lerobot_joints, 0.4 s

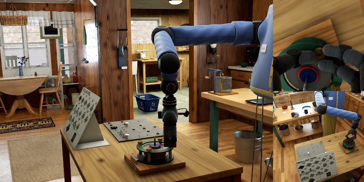R joints 91 5 -106 92 -76 0 100, 700 143 937, -1 -3 -100, 23 97 -3, 9, tips 0 -17 158, 15 17 159, -15 11 158. Torso joints 811. Base. Camera 1014 1394 1396, -13 -98 -17, -99 14 -3
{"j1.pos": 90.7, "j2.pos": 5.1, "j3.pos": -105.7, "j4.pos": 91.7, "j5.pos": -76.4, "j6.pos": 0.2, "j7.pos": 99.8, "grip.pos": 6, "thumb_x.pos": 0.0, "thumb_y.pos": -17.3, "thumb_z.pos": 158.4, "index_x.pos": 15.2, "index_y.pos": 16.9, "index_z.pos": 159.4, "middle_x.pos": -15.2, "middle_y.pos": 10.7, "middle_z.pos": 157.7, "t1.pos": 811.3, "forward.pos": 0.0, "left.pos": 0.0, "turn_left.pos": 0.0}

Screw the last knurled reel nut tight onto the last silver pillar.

{"j1.pos": 86.7, "j2.pos": 6.4, "j3.pos": -100.3, "j4.pos": 90.4, "j5.pos": -80.4, "j6.pos": -1.4, "j7.pos": 145.6, "grip.pos": 0, "thumb_x.pos": 0.0, "thumb_y.pos": -10.2, "thumb_z.pos": 154.5, "index_x.pos": 15.2, "index_y.pos": 14.5, "index_z.pos": 158.1, "middle_x.pos": -15.2, "middle_y.pos": 11.0, "middle_z.pos": 157.6, "t1.pos": 811.1, "forward.pos": 0.1, "left.pos": 0.1, "turn_left.pos": 0.0}
